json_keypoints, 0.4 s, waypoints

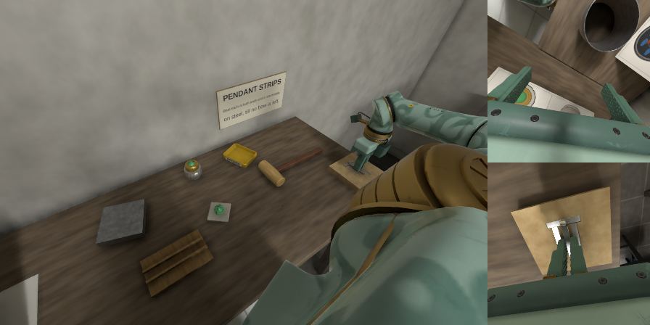R 170 -685 37, 0 0 -100, -28 -96 0, 7. L 314 380 203, 1 0 -100, -5 100 0, 110. Base. Head -50 44. Camera 137 -63 533, 47 -55 -69, -76 -65 0
{"right": {"points": [169.6, -685.2, 157.1, 173.7, -672.2, 37.2, 166.1, -697.8, 37.1]}, "left": {"points": [312.7, 380.2, 323.2, 310.8, 445.2, 203.2, 317.3, 315.4, 203.2]}, "base": [0.0, 0.0, 0.000], "head": [-0.867, 0.768]}

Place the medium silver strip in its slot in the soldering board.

{"right": {"points": [169.7, -685.1, 153.8, 173.0, -675.4, 33.8, 167.3, -694.6, 33.8]}, "left": {"points": [312.7, 380.4, 323.1, 310.8, 445.4, 203.1, 317.3, 315.6, 203.2]}, "base": [-0.1, -0.1, 0.000]}
